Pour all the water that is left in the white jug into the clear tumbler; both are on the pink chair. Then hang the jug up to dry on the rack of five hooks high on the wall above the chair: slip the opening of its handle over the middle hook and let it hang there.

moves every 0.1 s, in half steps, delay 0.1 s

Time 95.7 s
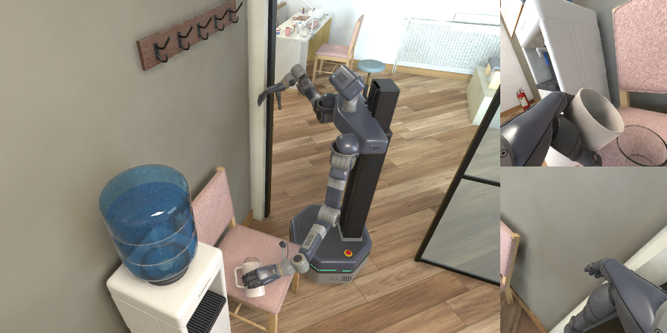C538 R524710653481597484402483510096t515488623i521606624m504606625r487607622l472604602e582711719 L500826458441579519576545548084t514508624i520408626m504410626r488408622l472412609e595791521

L503494516475500499500
L500494515475500499500
L500492515477500499500
L500492513480500497500
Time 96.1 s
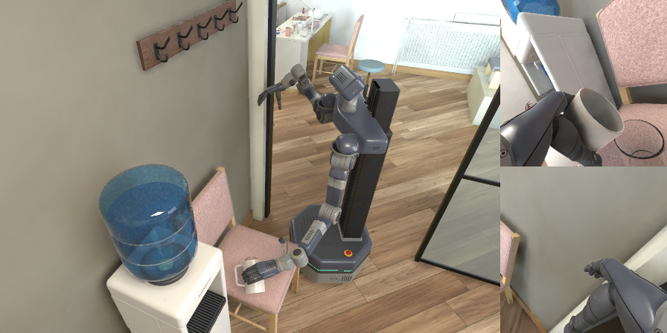C538 R524710653481597484402483510096t515488623i521606624m504606625r487607622l472604602e582711719 L500825461442581501576553537084t514508624i520408626m504410626r488408622l472412609e598793528

L501492512482500497500
L501492510482500497500
L500494508485500498500
L500492506485500500500
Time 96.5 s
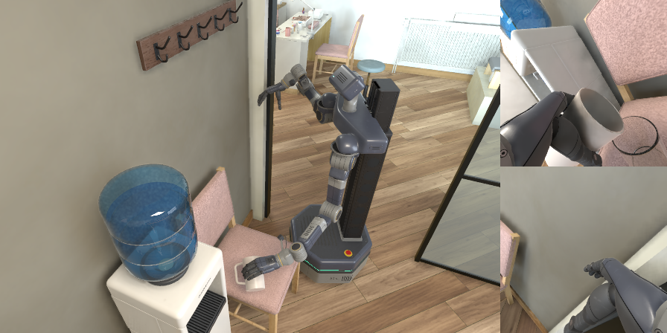C538 R524710653481597484402483510096t515488623i521606624m504606625r487607622l472604602e582711719 L500824463444582491577556530084t514508624i520408626m504410626r488408622l472412609e599794531

L500492506487500500500
L500494506487500498500
L502494506487500498500
L501494504489500499500
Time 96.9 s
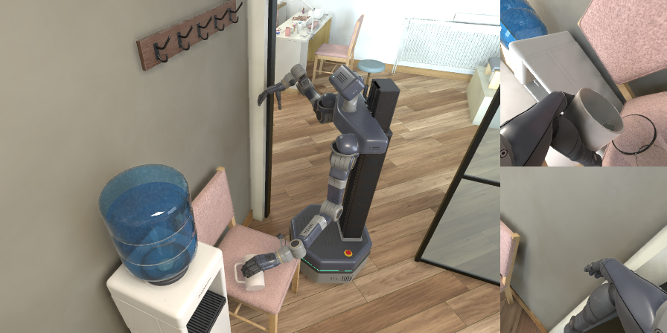C538 R524710653481597484402483510096t515488623i521606624m504606625r487607622l472604602e582711719 L500823464445581483578558525084t514508624i520408626m504410626r488408622l472412609e600794533

L501494504491500498500
L501496504491500498500
L501494504491500498500
L501494504491500498500
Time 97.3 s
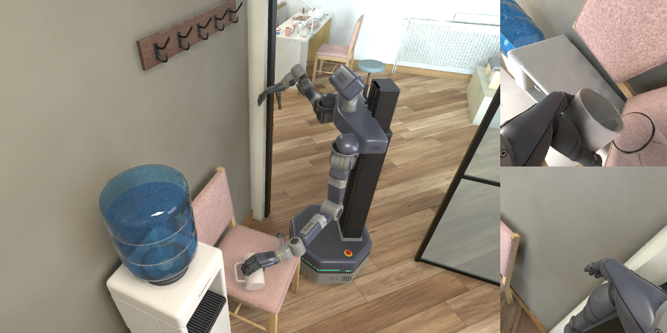C538 R524710653481597484402483510096t515488623i521606624m504606625r487607622l472604602e582711719 L500822465446581476579559520084t514508624i520408626m504410626r488408622l472412609e601795535

L501494502492500500500i501514501r499503500
L501496502492500500500
L501494504491500498500
L503494503491500498500
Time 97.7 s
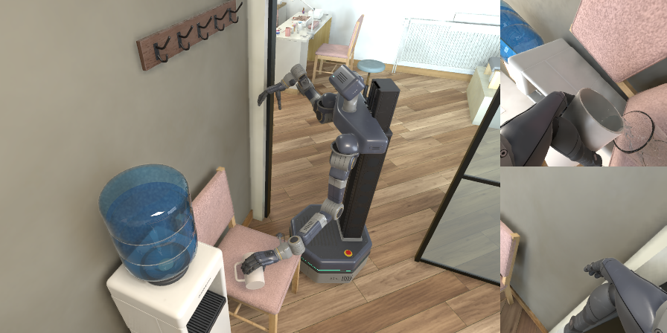C538 R524710653481597484402483510096t515488623i521606624m504606625r487607622l472604602e582711719 L500822465446579472579559517084t514508624i520408626m504410626r487408622l472412609e602795536

L502494501491500498500
L501494502491500498500
L501494502491500498500
L502496501492500500500
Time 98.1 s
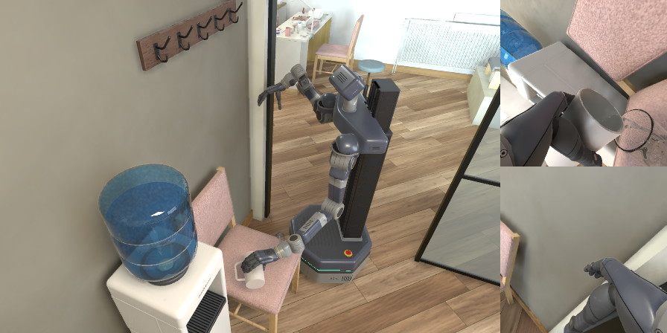C538 R524710653481597484402483510096t515488623i521606624m504606625r487607622l472604602e582711719 L500821465447578467580559513084t514508624i520408626m504410626r487408622l472412609e603795537

L502496501492500500500
L501494502491500498500
L499494504491500498500
L501494504491500498500
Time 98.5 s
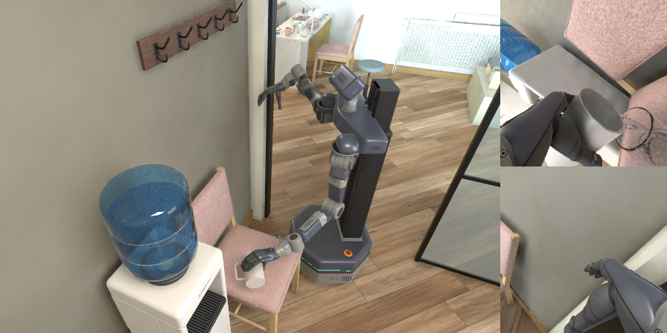C538 R524710653481597484402483510096t515488623i521606624m504606625r487607622l472604602e582711719 L500820465448576461580559509084t514508624i520408626m504410626r487408622l472412609e603795538

L501494504491500498500
L502492506489500499500
L500494506489500499500
L499494504489500499500
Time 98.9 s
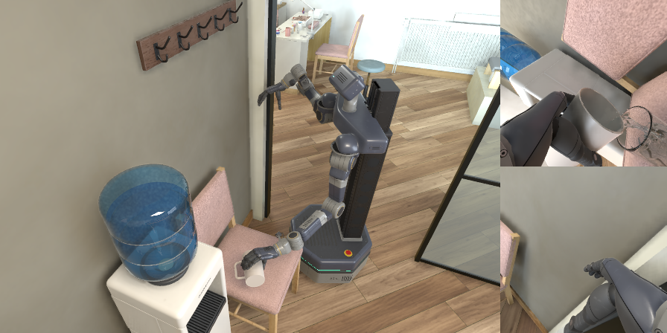C538 R524710653481597484402483510096t515488623i521606624m504606625r487607622l472604602e582711719 L500819466449573455581559504084t514508624i520408626m504410626r487408622l472412609e604795540

L502492506487500500500
L502492508487500498500
L500492508487500498500
L500492508485500498500
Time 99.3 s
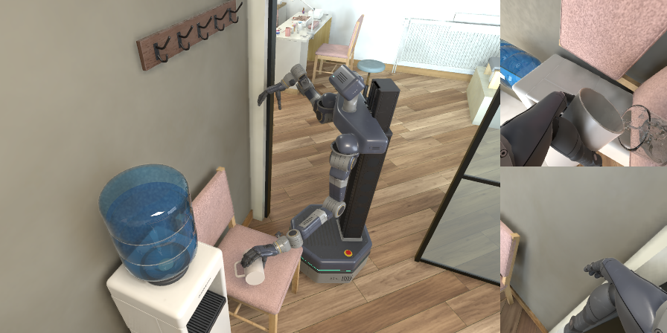C538 R524710653481597484402483510096t515488623i521606624m504606625r487607622l472604602e582711719 L500818467450570449582558498084t514508624i520408626m504410626r487408622l472412609e605795541

L500492508485500498500
L500492506487500500500
L499494504491500498500
L501496502496500499500
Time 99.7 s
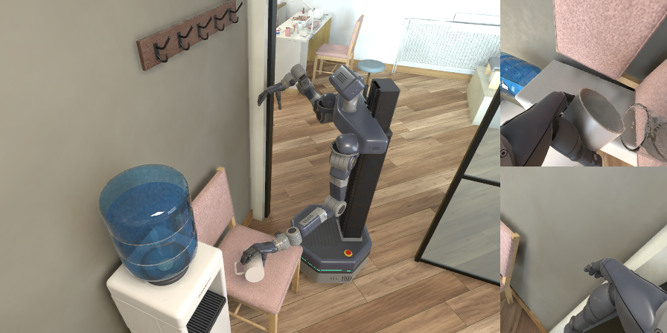C538 R524710653481597484402483510096t515488623i521606624m504606625r487607622l472604602e582711719 L499816468450565442582557493084t515508624i520408626m504410626r487408622l472412609e606795543

hold
hold
hold
hold
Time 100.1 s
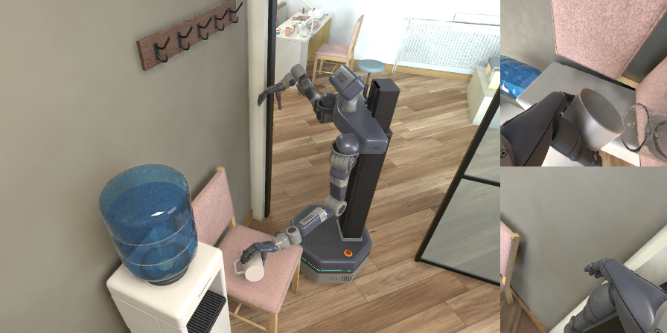C538 R524710653481597484402483510096t515488623i521606624m504606625r487607622l472604602e582711719 L499816469451564441582556492084t515508624i520408626m504410626r487408622l472412609e606795543

L502500499
hold
hold
hold
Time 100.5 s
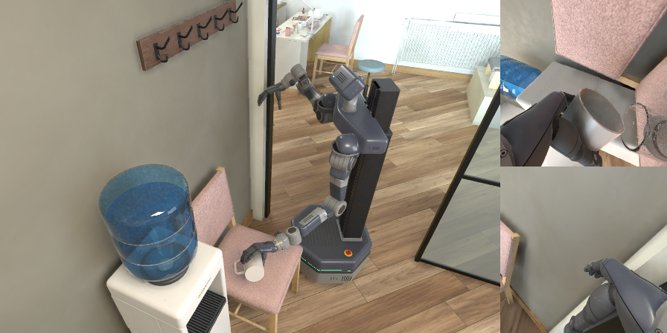C538 R524710653481597484402483510096t515488623i521606624m504606625r487607622l472604602e582711719 L499816469451564441582556492084t515508624i520408626m504410626r487408622l472412609e606795543

hold
hold
hold
hold
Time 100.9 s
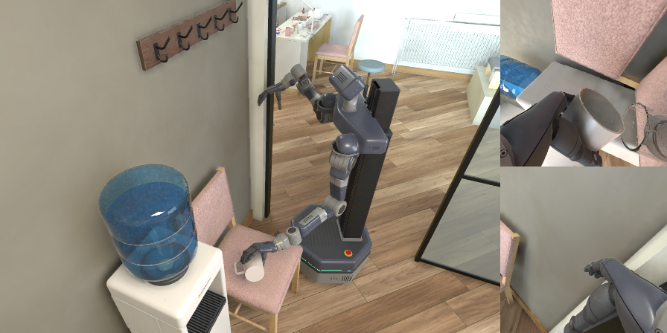C538 R524710653481597484402483510096t515488623i521606624m504606625r487607622l472604602e582711719 L499816469451564441582556492084t515508624i520408626m504410626r487408622l472412609e606795543

L502490499
L502480499501500504500
L502466499504500507500
L502450499507498508500
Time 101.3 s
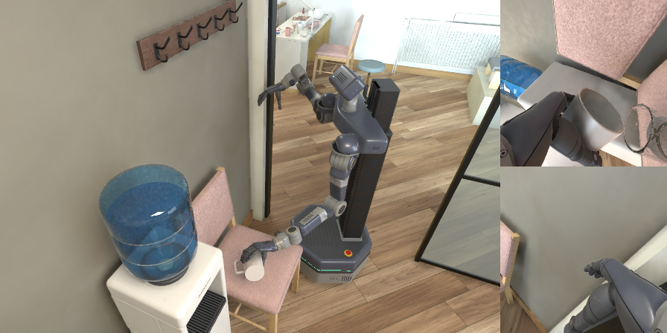C538 R524710653481597484402483510096t515488623i521606624m504606625r487607622l472604602e582711719 L499814469450564441582557492084t515508624i520408626m504410626r487408622l472412609e607795543

L503432503509498510500
L502418508510498514500
L501406512513498517500
L501400516513498517500
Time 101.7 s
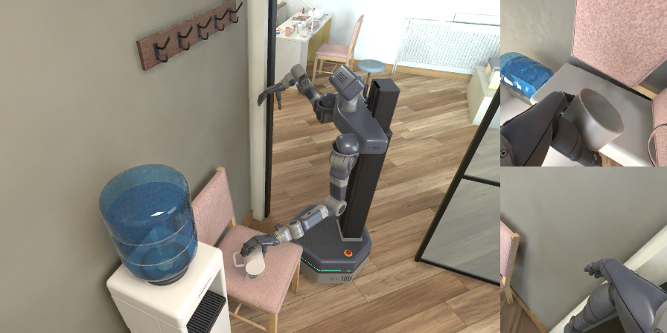C538 R524710653481597484402483510096t515488623i521606624m504606625r487607622l472604602e582711719 L499798470445563445576565498084t515508624i520408626m504410626r487408622l472412609e606795543

L500396523513498517500
L500396527516496518500t498467503r501503500l500505501
L499398532516496518500
L499398534514498519500
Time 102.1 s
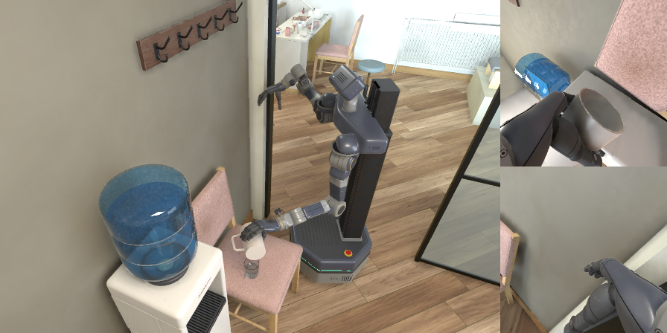C538 R524710653481597484402483510096t515488623i521606624m504606625r487607622l472604602e582711719 L499775475438561451567574507084t515508624i520408626m504410626r487408622l472412609e605795541

L498398536514498519500
L498400536514498519500
L498400536515498516500e469496465
L500398535515496516500
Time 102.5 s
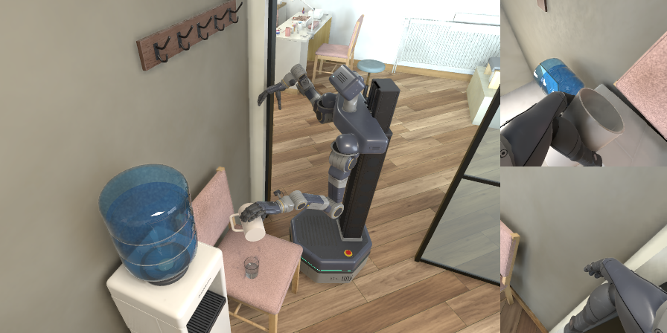C538 R524710653481597484402483510096t515488623i521606624m504606625r487607622l472604602e582711719 L498756482431558455558580515084t515508624i520408626m504410626r487408622l472412609e601795538

L499398534514496519500
L498400536514498519500
L498400536513498517500
L498398536513498517500
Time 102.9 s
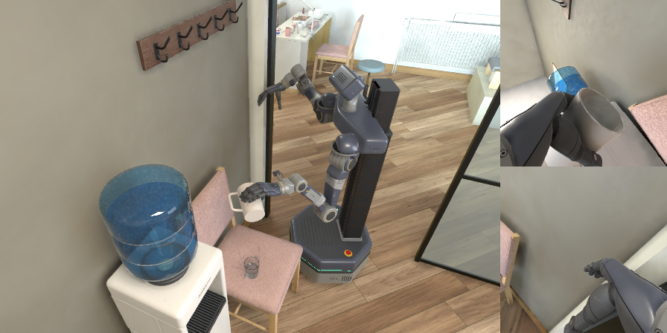C538 R524710653481597484402483510096t515488623i521606624m504606625r487607622l472604602e582711719 L497733491425553460546585526084t515508624i520408626m504410626r487408622l472412609e590792530

L501400537513498517500
L499402540513498517500
L498402544513498517500e407444481
L497404547513496517500e408438492
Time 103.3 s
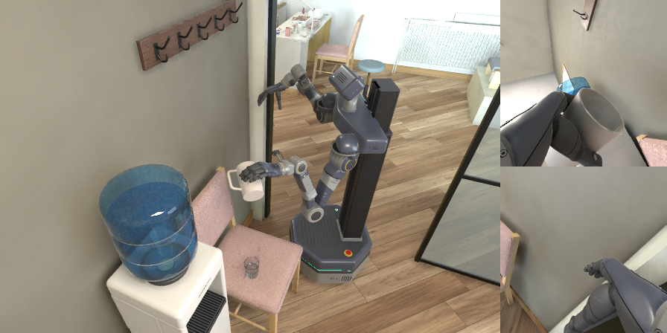C538 R524710653481597484402483510096t515488623i521606624m504606625r487607622l472604602e582711719 L496709500419547465533587537084t514508624i520408626m504410626r487408622l472412609e566781523

L498408551511496516500
L497410555511498516500
L497412559511498516500
L496414564511498516500
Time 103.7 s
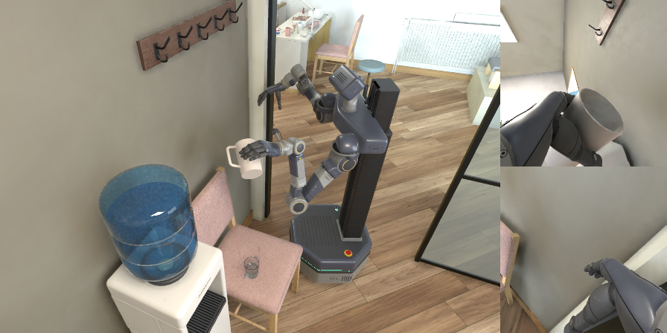C538 R524710653481597484402483510096t515488623i521606624m504606625r487607622l472604602e582711719 L495691510415541466523586545084t514508624i520408626m504410626r487408622l472412609e551769525

L496416566510498514500
L496416566510498514500e448420542
L496416566511498516500e457420546
L496416564511498516500e466422547
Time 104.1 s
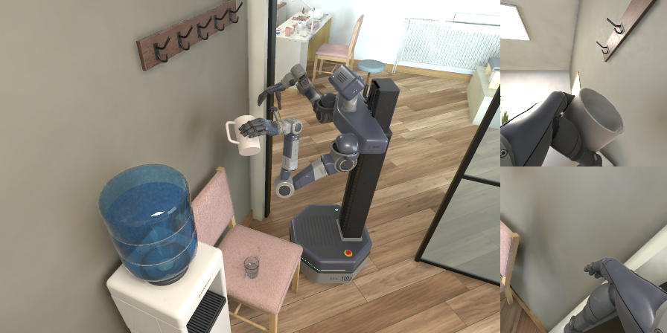C538 R524710653481597484402483510096t515488623i521606624m504606625r487607622l472604602e582711719 L494672525412534468513584553084t514508624i520408626m504410626r487408622l472412609e537752534

L496416564511498516500
L496416564511498516500
L496416566510498514500
L496418564510498514500
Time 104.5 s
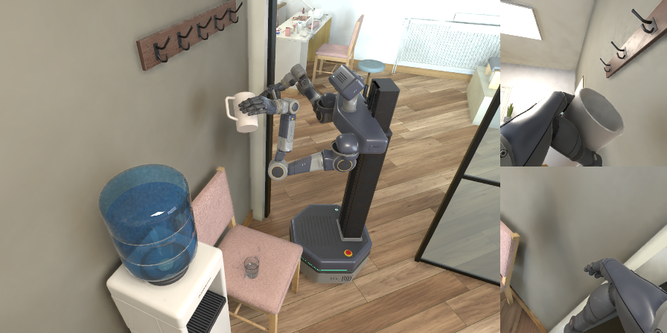C538 R524710653481597484402483510096t515488623i521606624m504606625r487607622l472604602e582711719 L492653540409527469503580561084t514508624i520408626m504410626r487408622l472412609e531734546

L496424557510500514500
L498432551510500512500i501514501l501505501
L500444542507498510500
L499456532507498508500
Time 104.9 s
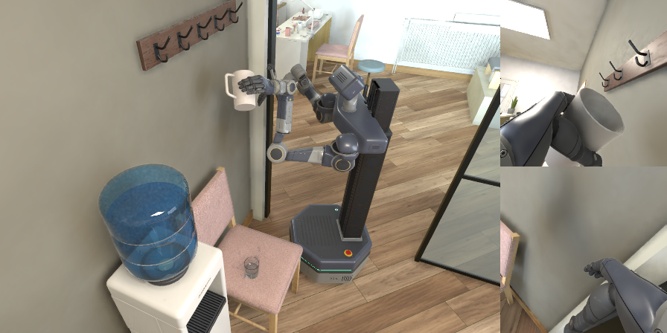C538 R524710653481597484402483510096t515488623i521606624m504606625r487607622l472604602e582711719 L491637553407521470495574567084t514508624i520408626m504410626r487408622l472412609e531718557

L499470519504500507500
L501482510
L501492504
hold
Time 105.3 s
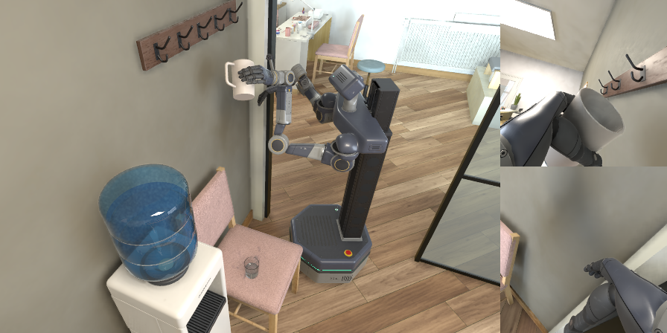C538 R524710653481597484402483510096t515488623i521606624m504606625r487607622l472604602e582711719 L490629559406517470491572569084t514508624i520408626m504410626r487408622l472412609e533712562

L504498499
hold
hold
hold
